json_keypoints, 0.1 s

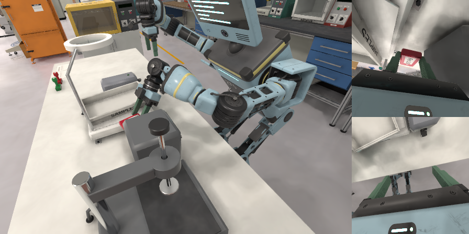R 497 -256 235, 0 0 -100, 0 -100 0, 110. L 690 78 93, 60 14 -78, -23 97 -1, 49. Camera 763 709 537, -28 -74 -61, -91 41 -7
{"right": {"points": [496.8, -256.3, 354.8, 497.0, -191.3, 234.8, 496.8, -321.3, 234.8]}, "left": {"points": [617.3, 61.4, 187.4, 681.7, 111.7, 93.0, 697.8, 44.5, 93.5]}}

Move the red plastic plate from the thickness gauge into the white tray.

{"right": {"points": [496.8, -256.4, 354.7, 496.9, -191.4, 234.7, 496.8, -321.4, 234.6]}, "left": {"points": [613.7, 36.6, 217.8, 682.7, 77.3, 123.6, 692.2, 18.7, 124.0]}}
